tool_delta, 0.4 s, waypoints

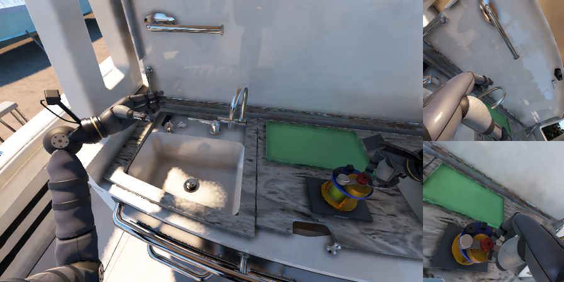R 384 399 258, 0 100 1, 45 -1 89, 2, tips 12 35 123, 16 60 124, 7 45 63, -10 42 56, -22 42 51. L -146 289 410, 100 -7 2, 1 -7 -100, 96, tips 15 12 123, 21 -106 124, 4 -106 125, -13 -107 122, -28 -104 102. Base. Camera 546, 0 72 70, 100 0 0

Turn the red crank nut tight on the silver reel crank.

R508499499500500511498t507530487i505471487m500500500r500501499l501499501 L500498497500500500500 B500500500
